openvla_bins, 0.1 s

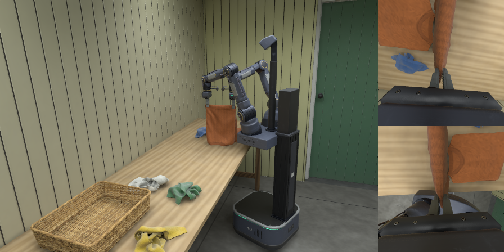R 363 -156 2220, 6 96 28, 37 -28 89, 8. L 158 -171 2300, 5 96 27, -37 27 -89, 7. Base. Camera 1612, -5 -96 -28

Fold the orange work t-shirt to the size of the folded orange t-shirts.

128 128 128 128 128 128 15 128 128 128 128 128 128 11 128 117 126
